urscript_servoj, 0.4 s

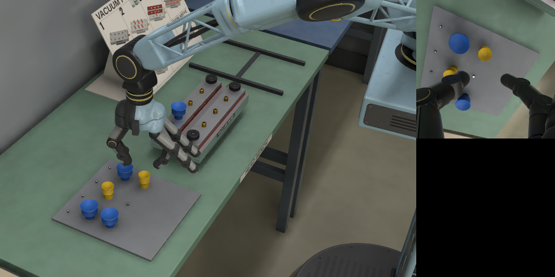R joints -67 62 -51 99 60 53 154, 634 365 108, -3 0 -100, -97 -25 3, 50, tips 0 -38 175, 30 122 159, 0 35 178, -30 125 157. Torso joints 663. Base. Camera 105 1472 1144, 25 -75 -62, -93 -35 5
servoj([-1.1639, 1.0762, -0.8815, 1.7303, 1.0531, 0.9188, 2.6930])
rq_move(172)
set_thumb([0.000, -0.038, 0.175])
set_index([0.030, 0.122, 0.159])
set_middle([0.000, 0.035, 0.178])
set_ring([-0.030, 0.125, 0.157])
set_torso([0.663])
set_base([0.000, 0.000, 0.0000])

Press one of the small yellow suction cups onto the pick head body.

servoj([-1.1233, 1.1404, -0.8907, 1.5686, 1.0278, 0.9897, 2.8340])
rq_move(171)
set_index([0.030, 0.125, 0.157])
set_ring([-0.030, 0.124, 0.157])
set_base([0.000, 0.000, 0.0003])
